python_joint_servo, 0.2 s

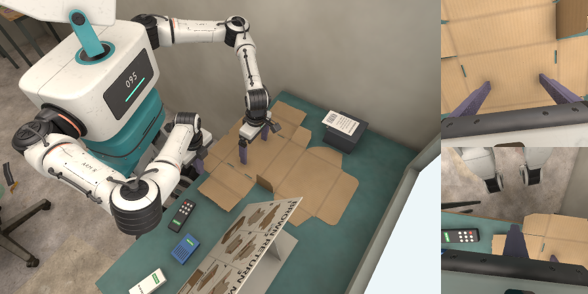R joints 94 16 -109 118 -96 72 -58, 307 -25 40, 0 0 -100, 33 94 0, 0. L joints 80 34 -95 96 80 -80 45, 463 141 15, 0 0 -100, -33 -95 0, 127. Torso joints 334. Base. Camera 590 -420 826, -25 53 -81, 94 34 -7
right.servo_j([1.633, 0.275, -1.908, 2.065, -1.671, 1.260, -1.012])
right.gripper.move(0.000)
left.servo_j([1.390, 0.587, -1.666, 1.674, 1.397, -1.391, 0.777])
left.gripper.move(0.127)
torso.move(0.334)
base.move(0.000, 0.000, 0.000)

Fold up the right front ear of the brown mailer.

right.servo_j([1.611, 0.260, -1.922, 2.041, -1.690, 1.249, -1.015])
left.servo_j([1.371, 0.578, -1.680, 1.659, 1.383, -1.371, 0.777])
left.gripper.move(0.128)
torso.move(0.333)
